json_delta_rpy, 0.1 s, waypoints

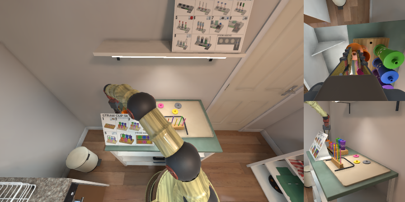R 579 486 167, 0 -1 -100, 100 -5 0, 16. Base. Camera 58 199 915, 67 0 -75, 1 -100 0

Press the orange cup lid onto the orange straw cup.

{"arm": {"position": {"x": -0.1, "y": 0.7, "z": 0.6}, "rotation": {"roll": 0.0, "pitch": 0.5, "yaw": 0.0}, "grip": 0.00}, "base": {"forward": -0.2, "left": 0.0, "turn_left": 0.0}}
